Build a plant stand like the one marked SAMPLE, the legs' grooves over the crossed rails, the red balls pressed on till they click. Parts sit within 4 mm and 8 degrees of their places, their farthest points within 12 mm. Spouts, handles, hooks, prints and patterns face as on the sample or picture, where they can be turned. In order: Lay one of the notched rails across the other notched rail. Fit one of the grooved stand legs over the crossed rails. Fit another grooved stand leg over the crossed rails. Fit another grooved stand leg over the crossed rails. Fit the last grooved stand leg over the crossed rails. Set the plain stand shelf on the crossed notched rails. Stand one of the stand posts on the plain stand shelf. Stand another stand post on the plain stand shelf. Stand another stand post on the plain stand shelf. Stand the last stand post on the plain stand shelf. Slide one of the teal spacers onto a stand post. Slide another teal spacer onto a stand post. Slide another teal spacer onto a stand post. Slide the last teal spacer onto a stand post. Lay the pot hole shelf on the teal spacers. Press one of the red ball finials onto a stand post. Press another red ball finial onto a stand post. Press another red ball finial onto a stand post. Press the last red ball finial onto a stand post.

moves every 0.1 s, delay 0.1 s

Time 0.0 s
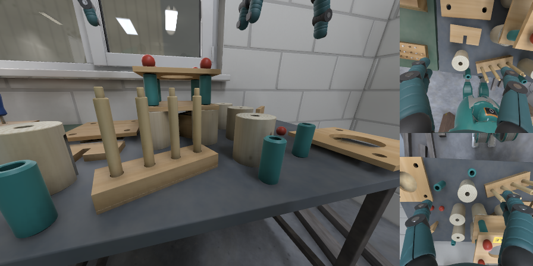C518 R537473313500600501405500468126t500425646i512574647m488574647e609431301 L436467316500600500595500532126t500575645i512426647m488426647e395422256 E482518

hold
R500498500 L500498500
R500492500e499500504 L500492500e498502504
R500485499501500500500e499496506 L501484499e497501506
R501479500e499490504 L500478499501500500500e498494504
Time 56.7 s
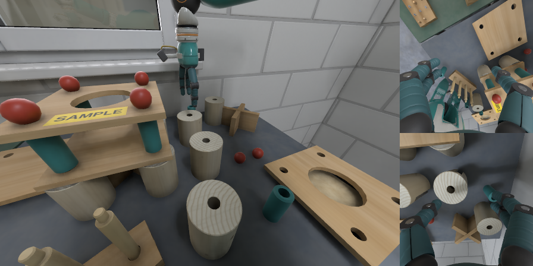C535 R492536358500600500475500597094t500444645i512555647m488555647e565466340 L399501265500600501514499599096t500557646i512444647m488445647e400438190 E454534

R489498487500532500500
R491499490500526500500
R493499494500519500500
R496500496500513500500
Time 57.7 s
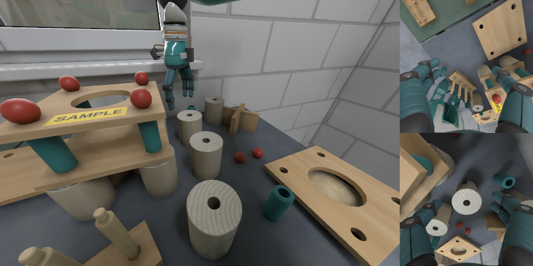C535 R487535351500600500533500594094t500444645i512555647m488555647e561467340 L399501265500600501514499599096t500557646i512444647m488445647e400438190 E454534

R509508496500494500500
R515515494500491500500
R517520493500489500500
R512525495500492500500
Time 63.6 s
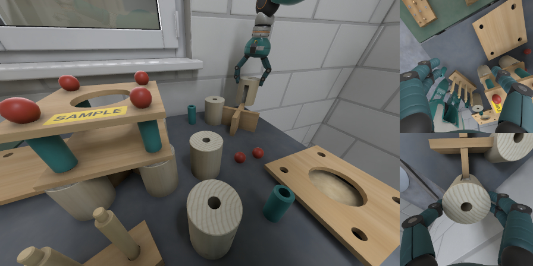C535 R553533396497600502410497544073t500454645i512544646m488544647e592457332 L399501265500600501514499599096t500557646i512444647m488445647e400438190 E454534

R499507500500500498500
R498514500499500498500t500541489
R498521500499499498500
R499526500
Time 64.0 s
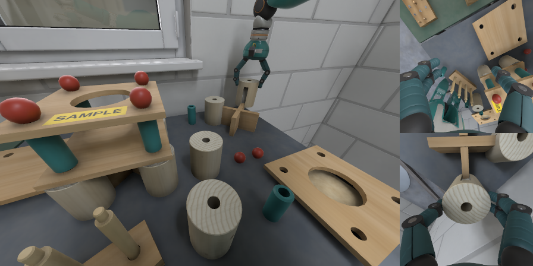C535 R553536396499600501410498544073t500454645i512544646m488544647e590459333 L399501265500600501514499599096t500557646i512444647m488445647e400438190 E454534

R500529499500500499500
R500528499
R500523499
R500517499
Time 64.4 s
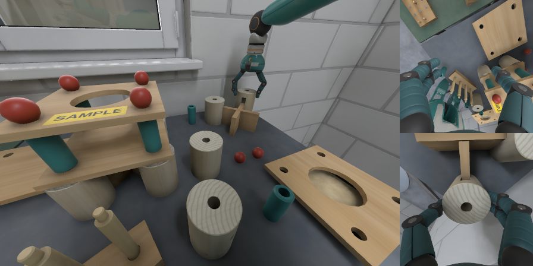C535 R553547396500600501410500544073t500454645i512544646m488544647e588464334 L399501265500600501514499599096t500557646i512444647m488445647e400438190 E454534

R501509500
hold
hold
hold
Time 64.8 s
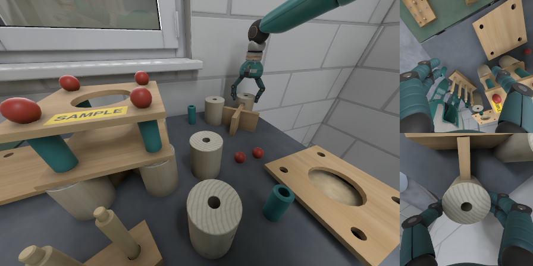C535 R553551396500600501410500543073t500454645i512544646m488544647e587466335 L399501265500600501514499599096t500557646i512444647m488445647e400438191 E454534

hold
R501501500t500522497i500482498m500482498
R500499500t500499500i500499500m500499500
Rt500499500i500501500m500501500
Rt500498500i500503500m500503500
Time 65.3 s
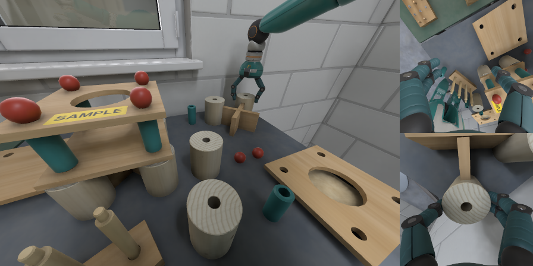C535 R552551396500600501410500543075t500453645i512545646m488545647e587466334 L399501265500600501514499599096t500557646i512444647m488445647e400438190 E454534

Rt500498500i500503500m500504500
R500498500t500493500i500508500m500508500
R500493500t500492500i500508500m500508500
R499486500t500495500m500505500
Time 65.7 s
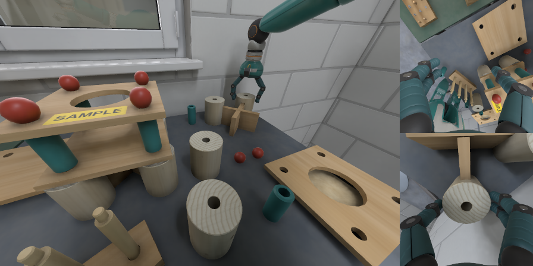C535 R552551396500600501410500543087t500447645i512551647m488551647e587466334 L399501265500600501514499599096t500557646i512444647m488445647e400438190 E454534

R500475501
R499466500i500501500e504480497
R495460496500499500500
R490460490500498500500
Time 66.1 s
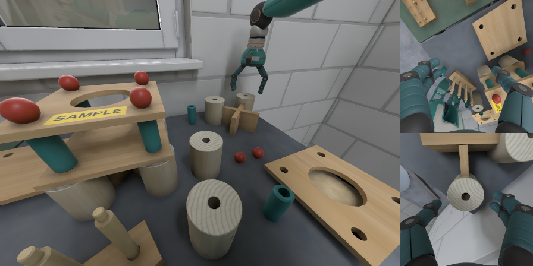C535 R552539396500600501410500543093t500444645i512555647m488554647e589461334 L399501265500600501514499599096t500557646i512444647m488445647e400438190 E454534

R480468480500495500500
R470477472499493500500
R463484466499492500500
R459486462499491500500
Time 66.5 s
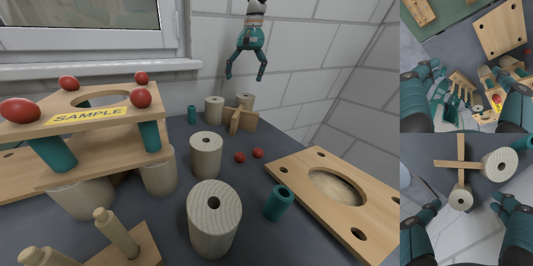C535 R542526386500600501407500536094t500444645i512555647m488554647e592453332 L399501265500600501514499599096t500557646i512444647m488445647e400438190 E454534

R457485460500490500500
R458486460500490500500
R458486460499490500500
R458486461499491500500e483498507
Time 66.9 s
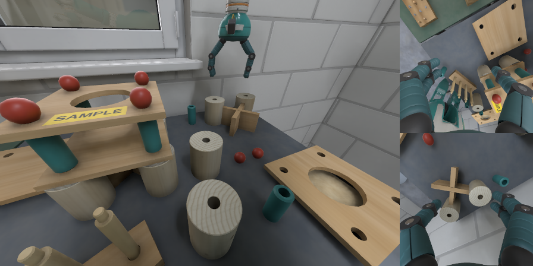C535 R524520369500600502402500522094t500444645i512555647m488554647e590452332 L399501265500600501514499599096t500557646i512444647m488445647e400438190 E454534

R458486461499491500500
R458486461499491500500
R458486461499491500500
R458486461500490500500
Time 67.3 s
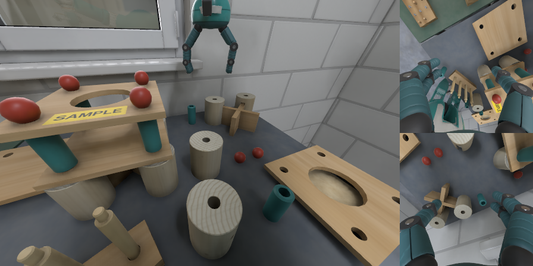C535 R506513352500600501400500508094t500444645i512555647m488554647e581452336 L399501265500600501514499599096t500557646i512444647m488445647e400438190 E454534

R458486461500490500500
R458486461499491500500
R458486461499491500500e457499504
R458486461499490500500e455497501
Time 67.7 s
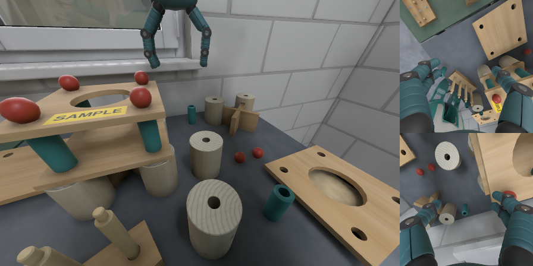C535 R488507334500600501400501494094t500444645i512555647m488554647e565454339 L399501265500600501514499599096t500557646i512444647m488445647e400438190 E454534

R461488464500491501500
R466492468500492500500
R473502475499494500500
R482512483499496500500
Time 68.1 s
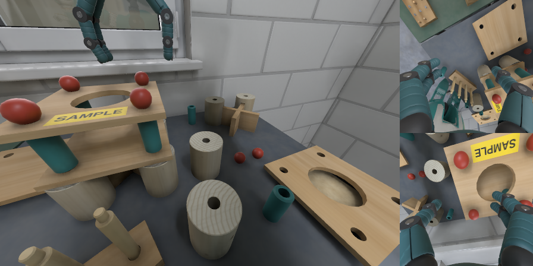C535 R472503319500600501402501481094t500444645i512555647m488554647e546453338 L399501265500600501514499599096t500557646i512444647m488445647e400438190 E454534

R490516491
R496514496
R499509499
hold
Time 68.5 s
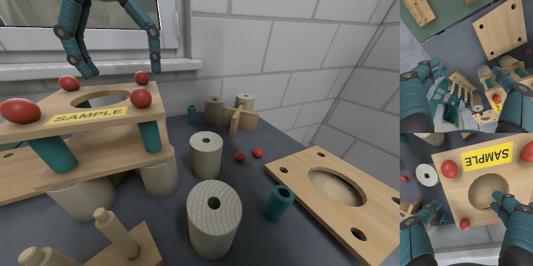C535 R468509315500600500402500479094t500444645i512555647m488554647e539457338 L399501265500600501514499599096t500557646i512444647m488445647e400438190 E454534

hold
hold
B499501496
B495502483
B491504465
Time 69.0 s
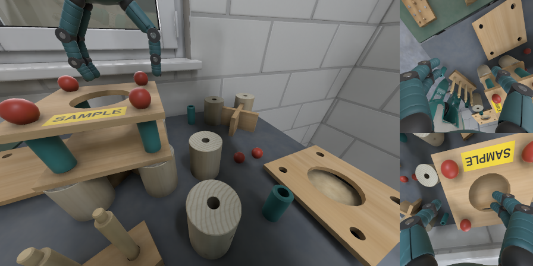C535 R468509315500600500402500479094t500444645i512555647m488554647e539457338 L399501265500600501514499599096t500557646i512444647m488445647e400438190 E454534

B487506449
B484508440
B483508437
B484508439
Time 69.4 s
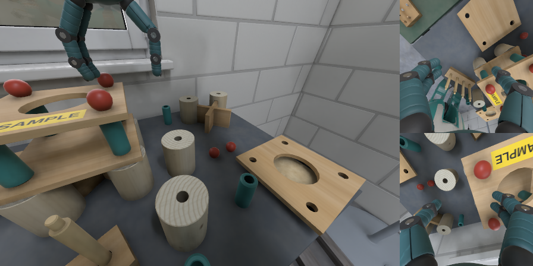C535 R468509315500600500402500479094t500444645i512555647m488554647e536457339 L399501265500600501515500599096t500557646i512444647m488445647e400438188 E454534

B487507448
B491505463
B495502480
R499501501
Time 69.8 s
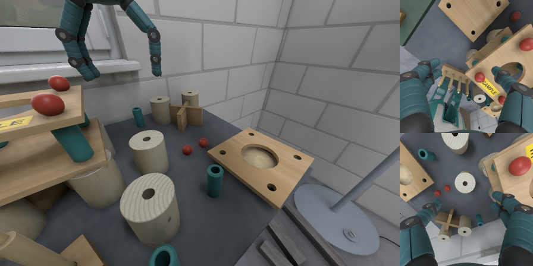C535 R468509315500600500402500479094t500444645i512555647m488554647e538457338 L399501265500600501514500599096t500557646i512444647m488445647e400438190 E454534

hold
hold
hold
hold
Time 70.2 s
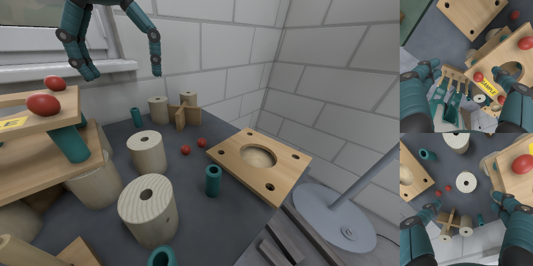C535 R468509315500600500402500479094t500444645i512555647m488554647e540457338 L399501265500600501514499599096t500557646i512444647m488445647e400438190 E454534

hold
hold
R500506500
R500512500
R500521500
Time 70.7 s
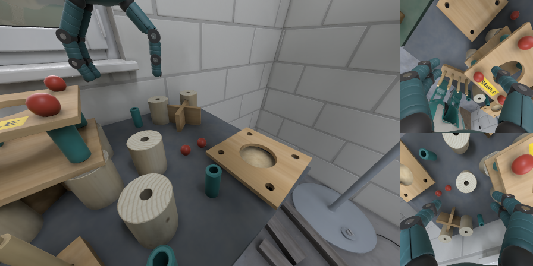C535 R468510316500600500402500479094t500444645i512555647m488554647e540458338 L399501265500600501514499599096t500557646i512444647m488445647e400438190 E454534

R500529500
R501539500
R501544500
R501542500
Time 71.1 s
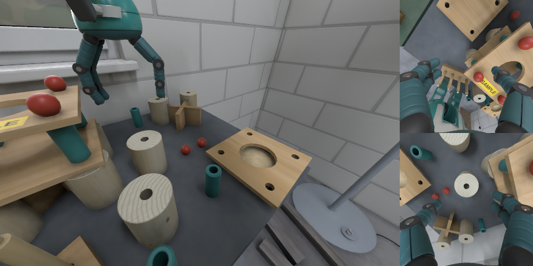C535 R468522315500600500402500479094t500444645i512555647m488554647e540464338 L399501265500600501514499599096t500557646i512444647m488445647e400438190 E454534

R500534500
R500524500
R500515499
R501508500
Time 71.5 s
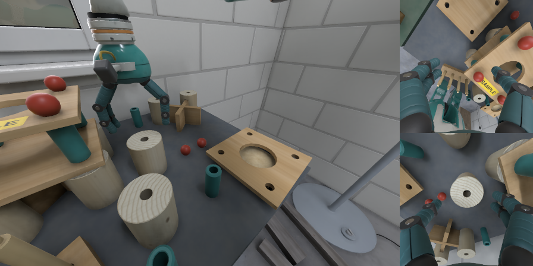C535 R468538315500600500402500478094t500444645i512555647m488554647e540472338 L399501265500600501514499599096t500557646i512444647m488445647e400438190 E454534

hold
R500500500
hold
hold
R500501500500503500500
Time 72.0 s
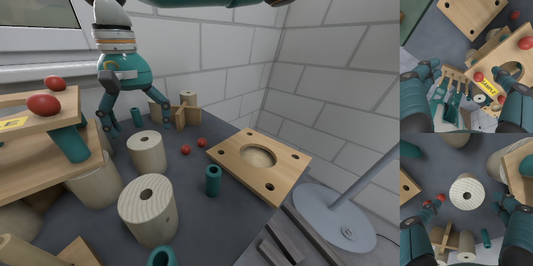C535 R468540315500600500402500478094t500444645i512555647m488554647e540473338 L399501265500600501514499599096t500557646i512444647m488445647e400438190 E454534

R499503500500506500500
R499507500500508500500
R500513501500508500500e500503500
R500519501500505500500
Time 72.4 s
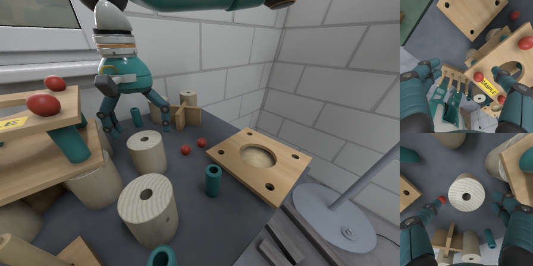C535 R468542315500600500401500487094t500444645i512555647m488554647e540474337 L399501265500600501514499599096t500557646i512444647m488445647e400438190 E454534

R500522500t500505500i500496500m500496500
R500520499t500513500i500488500m500488500
R500515500t500512500i500488500
Ri500489500m500490500
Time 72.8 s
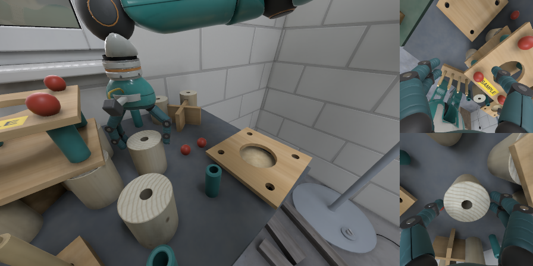C535 R468550315500600500400500490079t500452645i512548647m488548647e539478337 L399501265500600501514499599096t500557646i512444647m488445647e400438190 E454534

R500502500t500501501i500496500m500495500
Rt500518499i500483499m500483499
Rt500535494i500472496m500472496
Rt500541490i500468494m500468494
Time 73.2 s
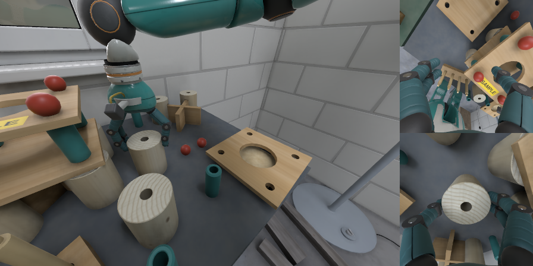C535 R468551315500600500400500490075t500453646i512545647m488545647e539479337 L399501265500600501514499599096t500557646i512444647m488445647e400438190 E454534

R501500500t500542489i500465492m500464492
R500495500t500543488
R501488501i500464493
R503480506501496501500
R508477513501490500500
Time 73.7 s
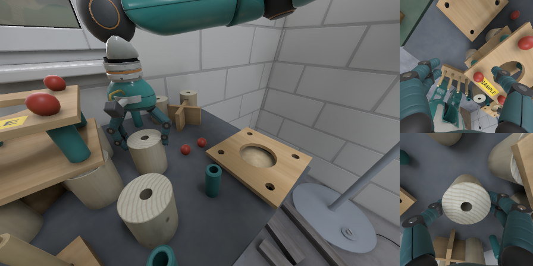C535 R469549315500600500400500490073t500454646i512544646m488544647e539477337 L399501265500600501514499599096t500557646i512444647m488445647e400438190 E454534

R517477523501482499500
R524480532501475499500
R528480539502469499500
R531480542503466499500
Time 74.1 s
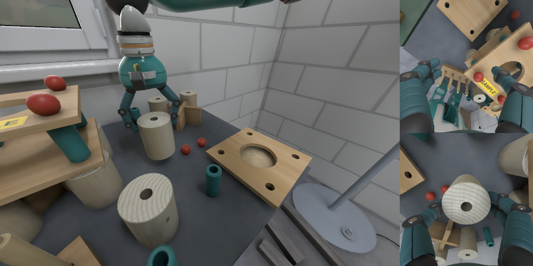C535 R475540325500600502406501466073t500454646i512544646m488544647e548471339 L399501265500600501514499599096t500557646i512444647m488445647e400438190 E454534

R532479543503465498500e534479501
R533479544502464497500e532479499
R531479543502465497500e529482497
R532479544502465497500e527484496
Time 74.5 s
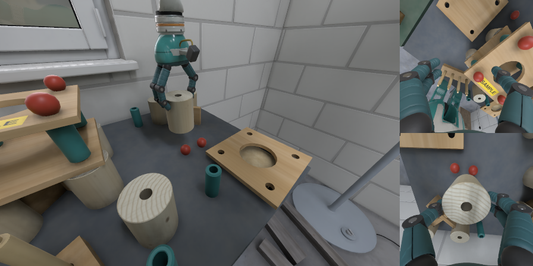C535 R488531344501600506435505424073t500454646i512544646m488544647e563462340 L399501265500600501514499599096t500557646i512444647m488445647e400438190 E454534

R532480543502465497500e524486495
R530481541503466496500
R527484537503470496500
R522492530502475497500
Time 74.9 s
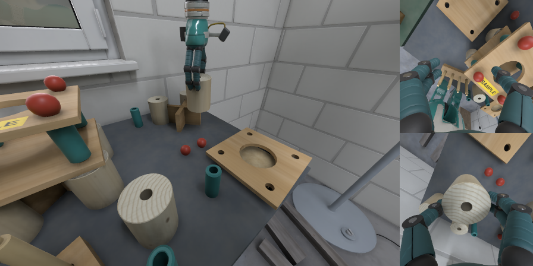C535 R502523363501600510481510402073t500454646i512544646m488544647e573456338 L399501265500600501514499599096t500557646i512444647m488445647e400438190 E454534

R516505521501482498500
R510516514501489498500
R505519506501495499500
R501514502
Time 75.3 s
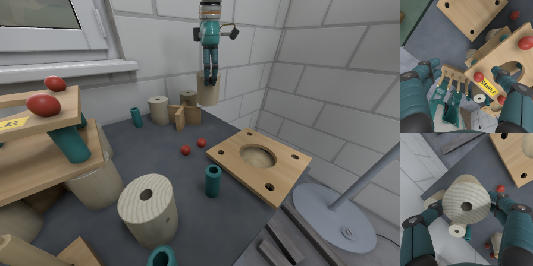C535 R509525373502599512509511401073t500454646i512544647m488544647e577457337 L399501265500600501514499599096t500557646i512444647m488445647e400438190 E454534

R500507499
R499502499
hold
hold
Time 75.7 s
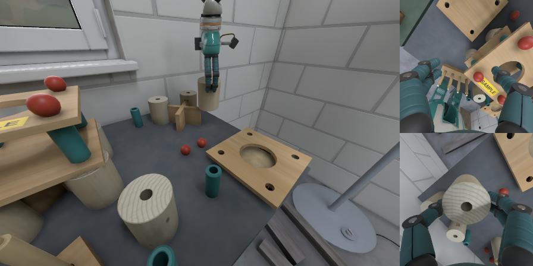C535 R510529374502599512510512401073t500454646i512544647m488544647e577458337 L399501265500600501514499599096t500557646i512444647m488445647e400438190 E454534

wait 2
R499502499500501499500
R499505498
R499506499
R500504500
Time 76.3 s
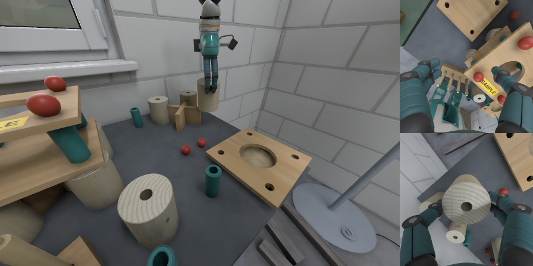C535 R509531373503599512509512401073t500454646i512544647m488544647e576459337 L399501265500600501514499599096t500557646i512444647m488445647e400438190 E454534

R501501501
R501500502
R501500502
R500500502
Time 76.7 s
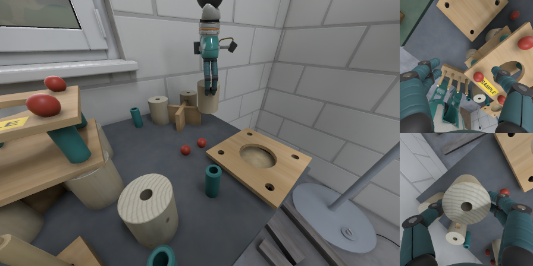C535 R509532374503599512509512401073t500454646i512544647m488544647e576460338 L399501265500600501514499599096t500557646i512444647m488445647e400438190 E454534

R501501503497500501500
R501502504495500501500
R501505504494500501500
R500507504494500501500
